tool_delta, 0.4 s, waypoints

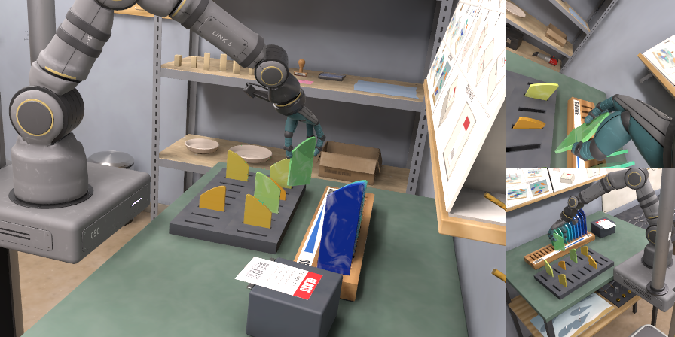R 128 342 1088, 1 100 0, 82 -1 58, 41, tips 13 12 104, 18 56 104, 3 74 106. Base. Camera 498, 3 34 94, 100 -8 0

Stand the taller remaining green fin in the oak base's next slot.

R450534510500499558485t499515497i500500500m501485498 B500500500
